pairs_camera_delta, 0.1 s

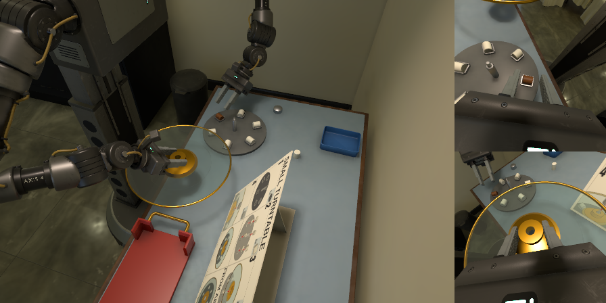R -150 17 990, 65 2 76, 61 58 -53, 48. L -17 -181 1230, -57 81 15, -66 -55 51, 41. Base. Camera 1665, -3 -66 -75

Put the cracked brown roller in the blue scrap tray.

R: position x=-2 y=-3 z=-2 rotation rx=+0.2 ry=+0.3 rz=-0.2 grip=-12 | L: position x=+0 y=-1 z=+0 rotation rx=-0.1 ry=+0.0 rz=+0.0 | base forward=+0 left=+0 turn_left=+0.0
